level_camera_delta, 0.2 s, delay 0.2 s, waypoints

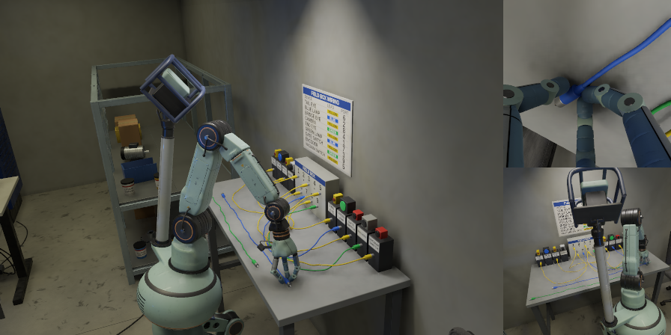R 70 925 1255, 11 97 -23, 81 5 58, 12, tips 0 -30 144, 4 0 144, -8 1 145. Base. Camera 937, -3 37 93, 100 7 0

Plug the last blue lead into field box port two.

R499505500501500501518t500497501i512513507m497512504 B500499500
